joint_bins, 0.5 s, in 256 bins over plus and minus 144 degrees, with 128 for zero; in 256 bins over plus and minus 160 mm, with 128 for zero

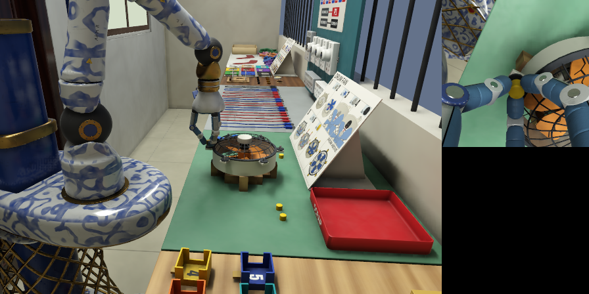R joints -50 4 3 128 0 49 35, 257 259 911, 0 0 -100, 95 31 0, 10, tips 0 -13 146, 12 7 147, -11 6 146. Torso joints 455. Base. Camera 613 -569 1256, -33 87 -38, 93 36 1

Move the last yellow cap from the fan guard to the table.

125 129 131 122 128 133 135 0 128 128 128 128 128 128 129 129 128 128 128 128 128
